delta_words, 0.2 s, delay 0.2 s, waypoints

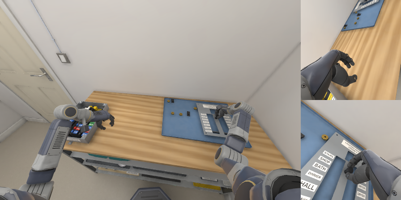R 520 618 483, 0 100 0, 21 0 98, 19, tips 14 32 125, 22 65 126, 7 68 126, -10 38 91, -21 40 59. L -262 536 340, 0 100 0, -75 0 -66, 29, tips 15 -25 125, 24 -69 126, 6 -69 125, -10 -41 66, -21 -39 59. Base. Head -3 43. Camera 673, 0 68 73, 100 0 0

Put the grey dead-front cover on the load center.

R down 1 tipaway 0 open 14t501492500i500507500m500505500r500498487l500500500 L right 0 tipaway 0 open 1t500501500i500499500m500500500l500500500 B500500500
